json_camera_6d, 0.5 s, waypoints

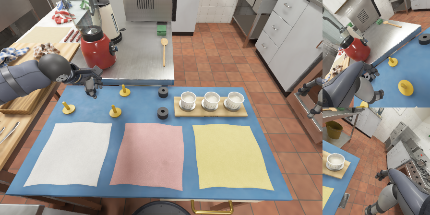R 500 -15 524, 0 62 79, 26 -76 60, 86, tips 15 -4 125, 24 97 126, 6 97 125, -10 40 66, -21 39 60. L -267 -68 628, 1 62 79, -2 79 -62, 40, tips 15 -19 124, 24 -74 126, 6 -74 125, -10 -40 66, -22 -39 60. Base. Head 0 52. Camera 1436, 0 -62 -79
{"right": {"position": [0.500, -0.015, 0.524], "rotation": [-0.965, -0.206, 0.163, 0.263, -0.758, 0.597], "gripper": 0.086, "thumb": [0.015, -0.004, 0.125], "index": [0.024, 0.097, 0.126], "middle": [0.006, 0.097, 0.125], "ring": [-0.010, 0.040, 0.066], "little": [-0.021, 0.039, 0.060]}, "left": {"position": [-0.267, -0.068, 0.628], "rotation": [1.000, 0.015, -0.018, -0.023, 0.786, -0.618], "gripper": 0.040, "thumb": [0.015, -0.019, 0.124], "index": [0.024, -0.074, 0.126], "middle": [0.006, -0.074, 0.125], "ring": [-0.010, -0.040, 0.066], "little": [-0.022, -0.039, 0.060]}, "base": [0.000, 0.000, 0.000], "head": [-0.001, 0.907]}

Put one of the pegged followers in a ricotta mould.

{"right": {"position": [0.500, -0.015, 0.524], "rotation": [-0.965, -0.206, 0.164, 0.263, -0.758, 0.597], "gripper": 0.086, "thumb": [0.015, -0.004, 0.125], "index": [0.024, 0.097, 0.125], "middle": [0.006, 0.097, 0.125], "ring": [-0.010, 0.040, 0.065], "little": [-0.021, 0.039, 0.060]}, "left": {"position": [-0.364, -0.063, 0.630], "rotation": [0.995, -0.074, 0.061, 0.096, 0.783, -0.615], "gripper": 0.040, "thumb": [0.015, -0.019, 0.124], "index": [0.024, -0.074, 0.126], "middle": [0.006, -0.074, 0.125], "ring": [-0.010, -0.040, 0.066], "little": [-0.021, -0.039, 0.060]}, "base": [0.000, 0.000, 0.000], "head": [-0.001, 0.904]}
